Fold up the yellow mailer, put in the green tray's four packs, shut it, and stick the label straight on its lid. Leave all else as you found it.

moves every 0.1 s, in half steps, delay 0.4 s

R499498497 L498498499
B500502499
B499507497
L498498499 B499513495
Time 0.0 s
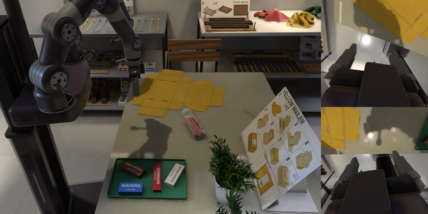C534 R468666531500600500513500401094e440552501 L451678628500600500512500401094e429559601

B498520492
B498527489
B497533487
B497538485
B497543483
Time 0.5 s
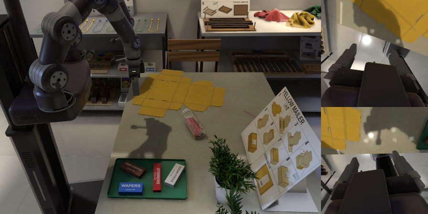C534 R468666534500600500512500401094e440552503 L452677631500600500511500401094e430559603

B496548481
B496553479
B496557477
B496560476
B495562475
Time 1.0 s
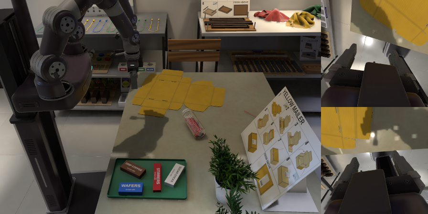C534 R465666549500600500506500400094e436552519 L455677648500600500505500400094e431559620

B495564474
B495566474
B495565474
B496565474
B496565474
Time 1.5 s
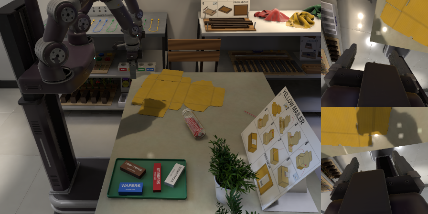C534 R463666575500600500497500400094e431552546 L462678673500600500496500400094e436559647

B495563475
B495560476
B496558477
R497498498 B496554478
B496549480
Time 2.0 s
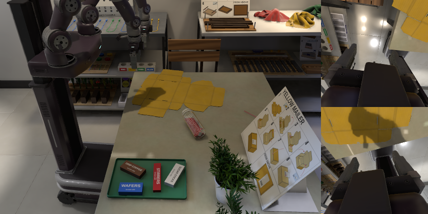C534 R464666602500600499487500401094e429552577 L472678700500600500486500401094e444559677

B497545482
B497539484
B497533487
B498528489
B498522491
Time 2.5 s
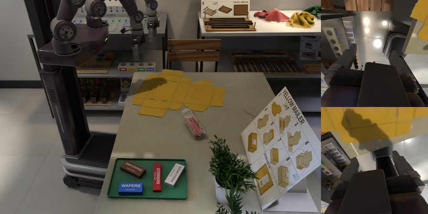C534 R466666625500600499478499402094e429552604 L483678722500600500477500403094e453559701

B498516494
B499509496
hold
hold
hold
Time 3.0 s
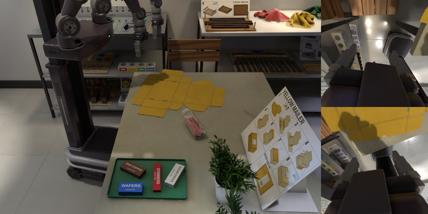C534 R468666637500600499474499403094e431552618 L490678733500600500473500404094e459559715

hold
hold
R497502501 L497502501
R497512498e500514500 L497512498e500516500
R498528496e500532500 L498528496e500532500
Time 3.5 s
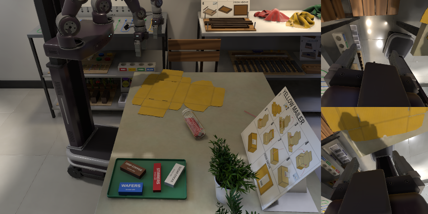C534 R468666637500600500473500404094e431552620 L490677733500600500472500404094e460559717

R498542496e502544501 L499540497e502542501
R498546499e503546502 L498544499e503546502
R498542499e502544501 L498542499e502544501
R498530499e497536498 L498530499e497536498
R497514498e497520498 L498512499
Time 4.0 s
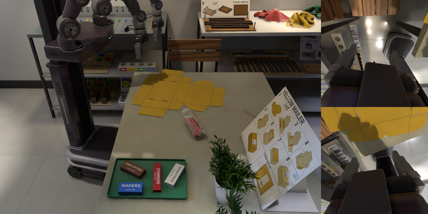C534 R468671638500600499473500404094e431556621 L490683734500600500473500404094e460563717

hold
hold
hold
hold
R520510468501500498466 L515504464501500498466
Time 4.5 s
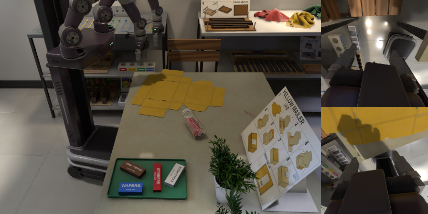C534 R468679638500600500473500404094e431566620 L490691734500600500473500404094e460572717

R540524433502500497500 L532512428
R551534412502500497500 L544516405501500498500
R559538403500500496500 L550518395500500496500
R561538399499500495500 L552518391
R561536399 L552516391498500496500
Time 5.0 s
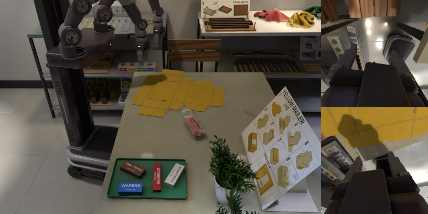C534 R471681633501600500473500404061e432566619 L493692729501600500473501404076e461573715

R561538399499500495500 L552518391498500496500
R564538398 L553518390498500496500
R562538397496500495500 L551518388496500495500
R561538399 L550518390
R562536402500500496500 L552518391498500496500
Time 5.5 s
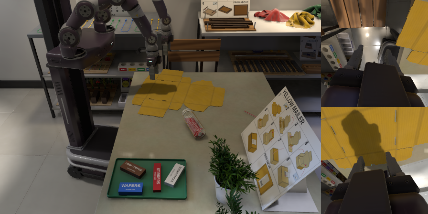C534 R488692606503600501474502404060e445576604 L507697700503600501473502404060e470578697

R561536404505500496500 L553518390496500495500
R551532416508500502500 L552518391492500498500
R539524435510500506500 L550516395489500503500
R522512464 L542514411490500508500
R505502489500500500500 L532510433493500512500
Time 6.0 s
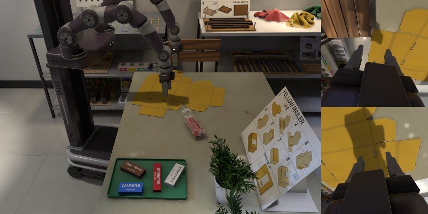C534 R506703579505600502474503404060e454592588 L522703670505600500473501404060e477588679

L516504463
hold
hold
L500498500
hold
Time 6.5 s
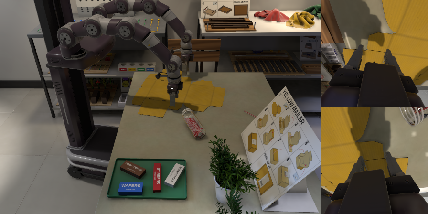C534 R513707567502600507474507404060e458608578 L534707647498600494474494404060e482605666

hold
hold
R496498502 L497496501
R496496502 L495496501
hold
L497498501
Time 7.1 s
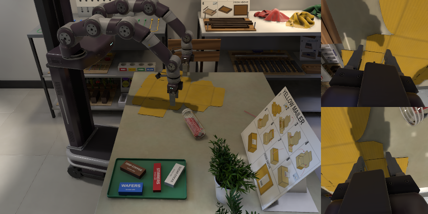C534 R513707567502600507474507404060e458608578 L534707646499600493474493404060e482607666

hold
hold
R497518493 L497522505
R496538488 L496542507
R496536491 L498536503
R498522496 L499522502500500500500
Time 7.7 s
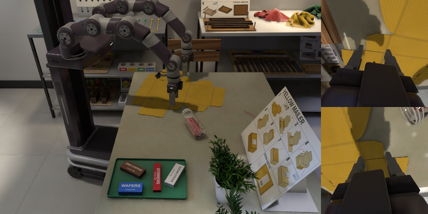C534 R513707567502600507474507404060e458607578 L534707646499600493474493404060e482606666

R498514499 L497516501
R497510501 L497510501
R497508501 L497508501
R497508501 L499508502
R497508501 L499508502
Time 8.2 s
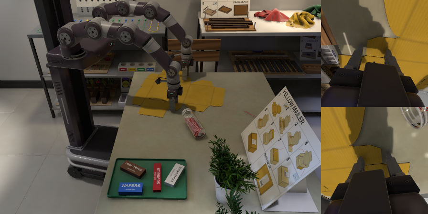C534 R512715566502600507474507404060e458613577 L534715647498600494474493404060e483612666

R497512501 L500512500
hold
hold
R499508502 L498508499
R499504506 L498504496
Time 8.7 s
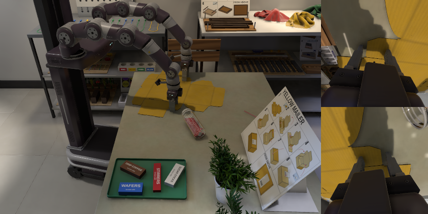C534 R512716565502600506474506404060e459616577 L533717647499600494474494404059e483615666

R503502518 L494504482
R506502532 L490502470
R503498525 L491498476
R501494514 L494494487
R501484514 L494484487
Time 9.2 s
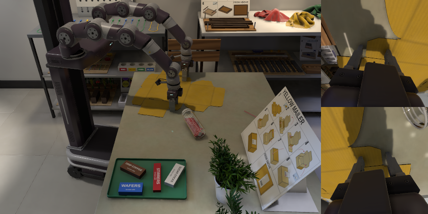C534 R512716566502600505474506404061e459616577 L533717647499600495474495404061e483615665

R501476514 L494476487
R501472517500500500500 L492472486500500500500
R502474520493500503500 L492474483508500498500
R503478523486500503500 L492476479514500497500
R502482524481498505500 L490480478519500495500
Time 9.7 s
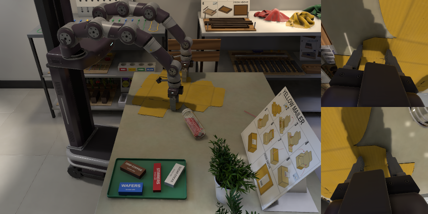C534 R513714568502600505474505404063e459614579 L533715644499600496474495404063e482613664

R501488526476498509500 L490486478525500494500
R500492519477500507500 L493492484523500493500
R493498484500500500500 L504498516498500499500
R484504446527500493500 L513502555473500507500
R478504421538500488500 L518504579462500509500
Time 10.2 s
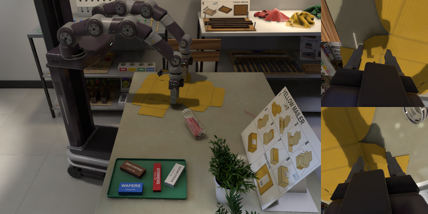C534 R514707571497599488474488404062e460609585 L532708641503599512474512404061e480609658

R476504420536500487500 L519506580464500509500
R483504450523500493500 L512502549478500505500
L501500517492500502500
R498498499
R499496502500500500460 L498498499500500500460
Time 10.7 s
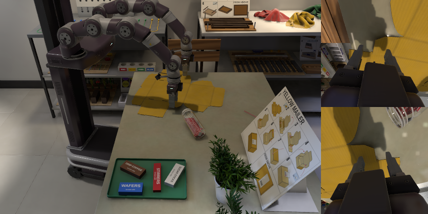C534 R511708559500600500474500403060e458608578 L535709653500600500474500403060e482607665

R497498501500500500460 L498498499500500500460
R498498499500500500460 L497498501501500498460
R497498501500500500480 L497498501501500498479
L498498499500500500500
hold
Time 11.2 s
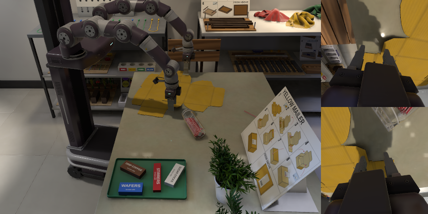C534 R510708556502600507474507404033e456609571 L536709657498600494474493404036e484608672

R499504502 L497502501
R499530502 L497530501
R498552503 L497554498
R501540514 L495540485
R504512524 L491510476498500499500
